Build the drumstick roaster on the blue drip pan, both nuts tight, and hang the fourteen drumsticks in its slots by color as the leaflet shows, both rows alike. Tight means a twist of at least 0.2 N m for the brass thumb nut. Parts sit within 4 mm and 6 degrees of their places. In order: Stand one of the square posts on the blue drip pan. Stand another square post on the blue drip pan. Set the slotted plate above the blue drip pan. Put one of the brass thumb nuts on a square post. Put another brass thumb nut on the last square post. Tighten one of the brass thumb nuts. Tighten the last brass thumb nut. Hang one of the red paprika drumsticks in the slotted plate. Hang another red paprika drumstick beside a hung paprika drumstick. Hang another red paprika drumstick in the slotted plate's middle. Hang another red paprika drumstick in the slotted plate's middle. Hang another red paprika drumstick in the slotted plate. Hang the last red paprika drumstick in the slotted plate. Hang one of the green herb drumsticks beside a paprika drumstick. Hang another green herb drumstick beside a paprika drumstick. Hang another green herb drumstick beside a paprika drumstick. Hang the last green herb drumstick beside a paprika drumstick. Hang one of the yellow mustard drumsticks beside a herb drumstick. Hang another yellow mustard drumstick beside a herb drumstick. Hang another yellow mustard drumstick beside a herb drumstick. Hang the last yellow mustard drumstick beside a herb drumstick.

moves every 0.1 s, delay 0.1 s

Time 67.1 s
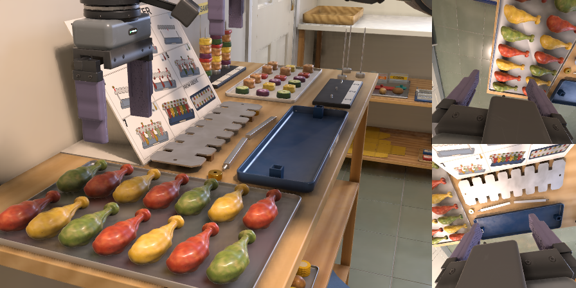C522 R504541501500600500536500593094e560444538 L470554395500600500536500593094e560507388

hold
B503496500
B511488500
B521476501
B529466501
B534461501
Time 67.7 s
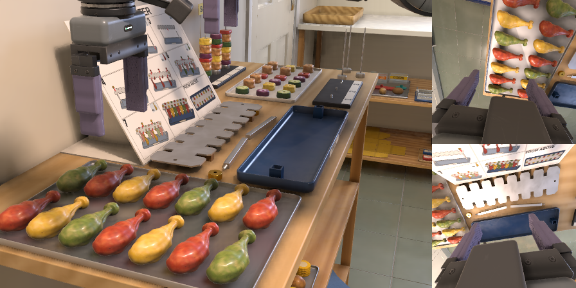C522 R498541516500600500535500594094e556444550 L465554409500600500535500594094e556507400

B535460501
B532464501
B526471501
B517481501
B507493501
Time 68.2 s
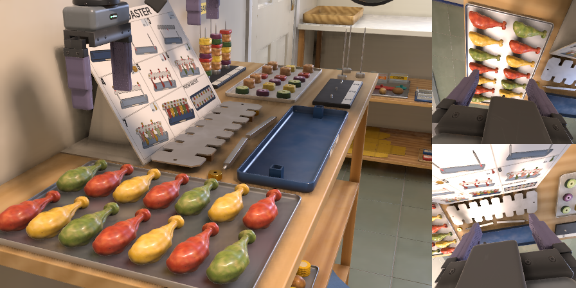C522 R490541536500600500535500594094e547444572 L457554429500600500535500594094e548507422

hold
hold
hold
hold
hold
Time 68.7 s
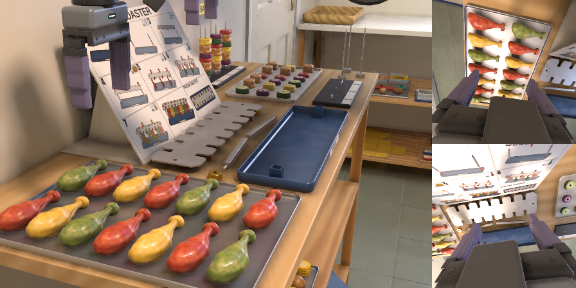C522 R490541535500600500535500594094e547444572 L458554428500600500535500594094e548507422

hold
R502502502498496500460 L502502503498504502460
R506504505496490500460 L505504505496509505460
R511508509494482501460 L510508509493517509460
R514511510491474502500 L513510514489525511500
R518513512489468505500 L517513520486532512460
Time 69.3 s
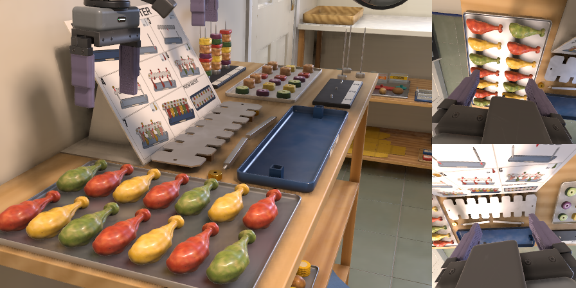C522 R493544537500600492514507599093e551445580 L460556431489599492552513584077e556509414

R520514512488464508460e524500533 L519513524485538512460
R521515511489462510460 L521514526484541509472
R519514509490461513470 L520513527483541507500
R518513507491461516500 L518512527484541505500
R517513505493462519500 L519512527484542502500
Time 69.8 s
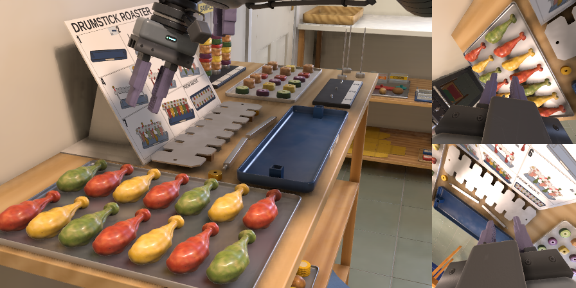C522 R505552544494595469437521575028e565446596 L472564447458589482589544511028e553502388

R517513504495463521500e520499518 L519511527483543501500
R516513502496463522500 L518510527483543500500
R514512500498463523500 L517510527484544499500
R515513498500464524500 L516510527484545499500
R513512497501465526500e517509509 L516510526485544499500
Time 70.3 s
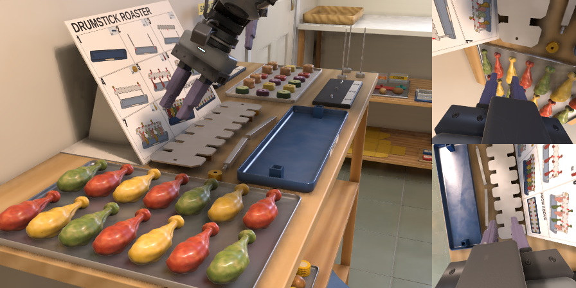C522 R514559544482587455402487513028e574447603 L483571462447585494561533428028e534491384

R512512496503465527500e517512507 L516509526486544499500
R512513495505465527500e516514505 L517509523487544499500e478484506
R511513493506466527500e513514503 L515509521488544500500e480485506
R509513492507466528500e510514501 L515509520490544500500
R508512492508466528500e510515500 L515507519493543501500
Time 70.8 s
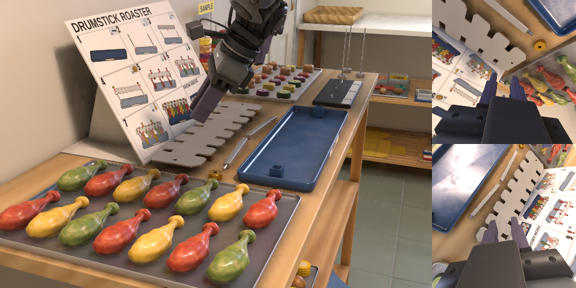C522 R520567541472580446434443450028e582454606 L492576475452586517483511402028e521482388

R507513491509467528500e508515498 L514507517495543501500
R507513490510467528500e507516497 L514508515496542501500
R505513489511467528500e502514495 L514507513499541502500
R505513488511468528500e500513494 L514506512501541503500
R504513487512468528500e500514493 L512506509504540503500
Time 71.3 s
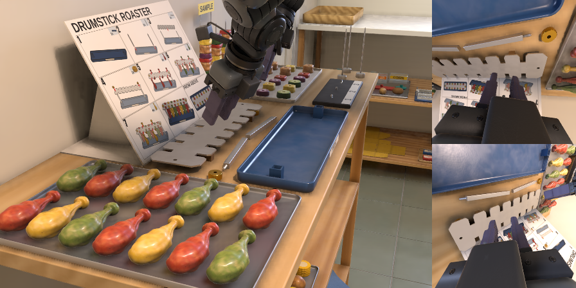C522 R524574535466574441512441420028e584462604 L500580483474586543417503445028e514474390

R503514488513468527500e499514492 L513506507507539502500
R501514487513468527500e498513491 L512505504509537502500
R501513487513468526500e494512489 L511504502510534502500
R501512488512471523500e493510490 L509503501511529501500
R500510490510476520500e495509491 L507503500510523500500
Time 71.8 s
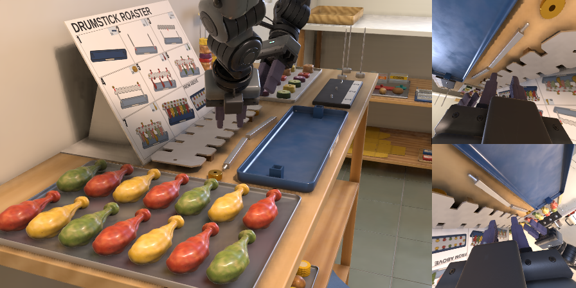C522 R525581528467571438577483439028e582469598 L507583485508576564400502510028e510471393

R500507493507483514500 L506502499508516500500
R500505495504490509500 L504500500506509500500
R500503498502495504500 L502501499502504500500
hold
hold
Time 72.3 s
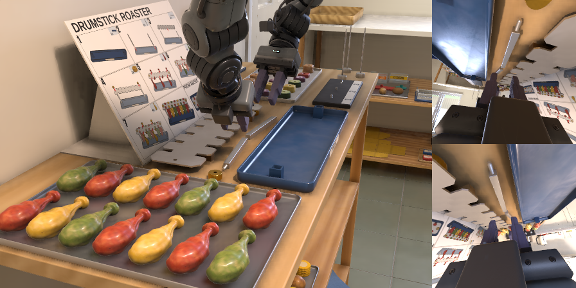C522 R525584525467571437589500454028e580470596 L509584484519571568404500527028e510472395

hold
hold
hold
R500503499 L500503501
R499507498 L500507503
R499512497 L501513504500501500500
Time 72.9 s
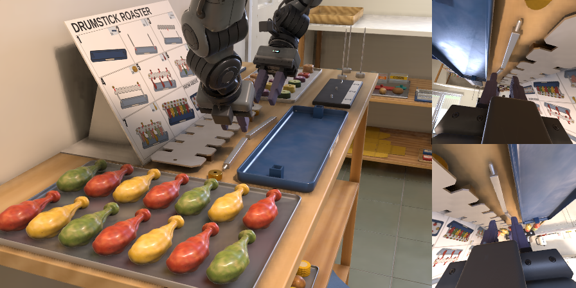C522 R525585525467571437589500454028e580472595 L508585485519571568404500526028e510473396

R498516496 L501517505
R498519496 L502519506500501500500
R498519495 L502519506
R498516496 L501516505
R498512497 L501512503
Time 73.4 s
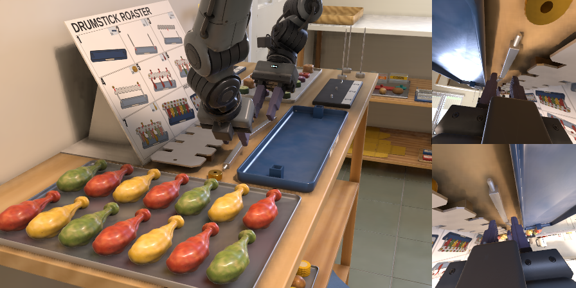C522 R523594523467571437589500454028e579479587 L509594488520571568404500528028e513480404

R499508498 L500508502
R499504499 L500505501
R500502500
hold
L500500500
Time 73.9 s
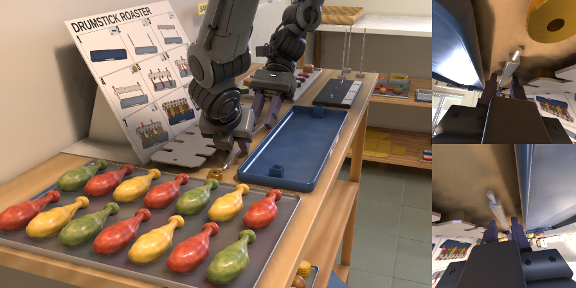C522 R523597522467571437589500453028e579481585 L509597489520571568404500528028e514482406

hold
R500500500500500500472 L500500500500500500472
hold
hold
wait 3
R500499500 L500499500
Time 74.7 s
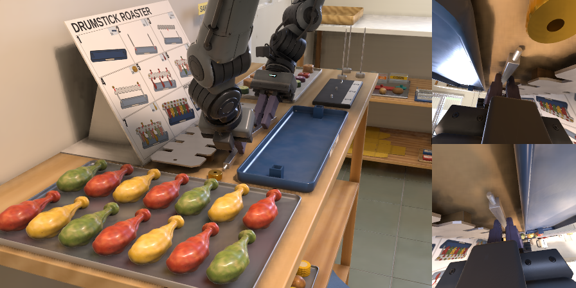C522 R523597522467571437589500453011e579481585 L509597489520571568404500528011e514482406

R500496500 L500496500
R500492500 L500492500
R502486501499503498500 L500486499499498497500
R504481503497506494500 L501481496498494493500
R507478506493513488500 L503478492496486487500
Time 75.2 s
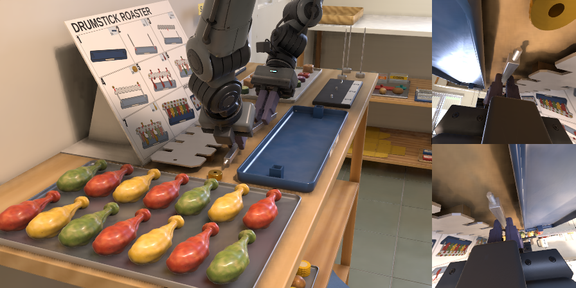C522 R524593523467571438587497450011e580477590 L509593488520571567403504525011e512478401

R512477508489520481500 L505477488494479479500
R518479511486528474500 L509479483492472471500
R521481513484533468500 L509481480490466466500
R523482513483536466500 L510482478489463464500
R522482514483537465500 L510483478488463463500
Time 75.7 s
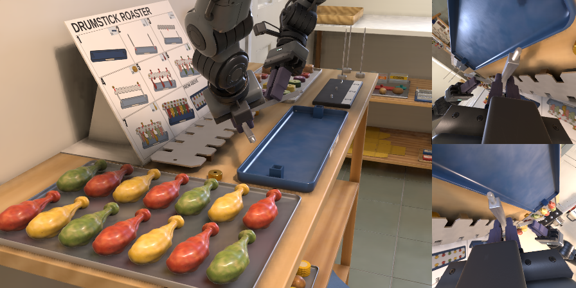C522 R534580529469571437531445423011e594471603 L514580478521571567424555465011e516473384

R523484515483536465500e527490516 L510484478488463463500
R522487515483536465500 L509487478488462463500
R522491514484537465500 L509491478488462463500
R524494514484537464500 L510494478488463463500e511494482
R523497514484537464500 L510496479487463463500
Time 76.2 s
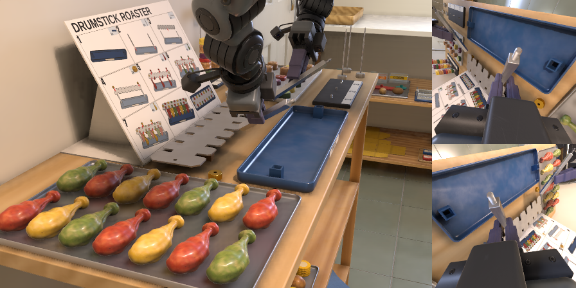C522 R545573537471571436446433450011e610467610 L519574467523571567506568427011e524470370

R521498515485536464500 L508498479487463464500
R522499514485536465500 L509500478487463464500
R521500513486534467500 L509500479488465466500
R518502510489528472500 L508501483490471472500
R512503508492521479500 L505503487492479479500
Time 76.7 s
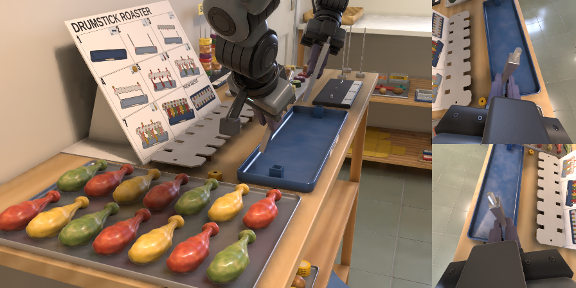C522 R558573544474571434403482518011e621465611 L524573455524571566584518450011e531468362

R507503506495513488500 L503503493495487487500
R504502503498506494500 L501502497498494494500
L500502499499498498500
hold
R500500500 L500500500500500500500
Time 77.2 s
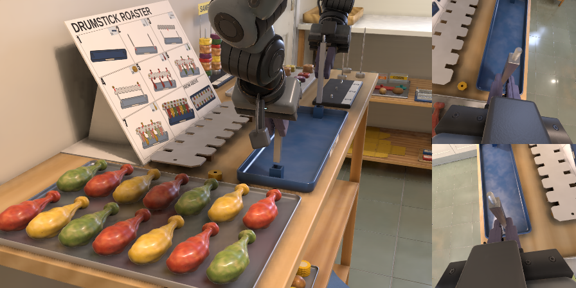C522 R560574546475571434406500535011e622465611 L525574452525571566594500465011e532468361

hold
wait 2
R500501500
R500502500 L500501500
R500503500 L500503500
R501504500e496502499 L500505500
